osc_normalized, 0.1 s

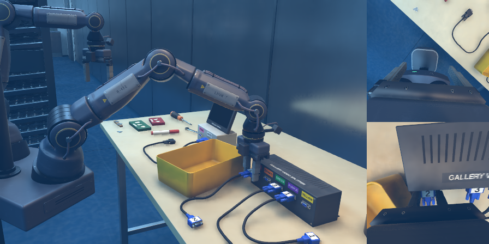R 376 -680 47, 2 -1 -100, -55 -83 0, 33. L 376 -31 290, 0 0 -100, 0 -100 0, 110. Camera -593 -994 522, 82 49 -29, 51 -86 1

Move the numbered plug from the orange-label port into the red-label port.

[0.018, -0.010, 0.000, 0.000, 0.000, 0.000, 0.60, 0.000, 0.000, 0.000, 0.000, 0.000, 0.000, -1.00]
